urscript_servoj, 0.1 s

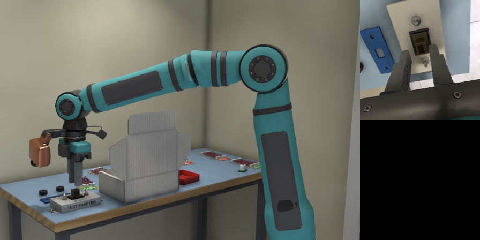R joints 0 5 102 0 72 -55, 701 -2 78, 1 0 -100, -81 58 -1, 26. Camera 77 1273 498, 23 -96 -17, -97 -24 2
servoj([0.0024, 0.0937, 1.7857, -0.0016, 1.2544, -0.9525])
rq_move(194)

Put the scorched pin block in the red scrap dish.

servoj([0.0007, 0.1015, 1.8231, 0.0003, 1.2110, -0.9507])
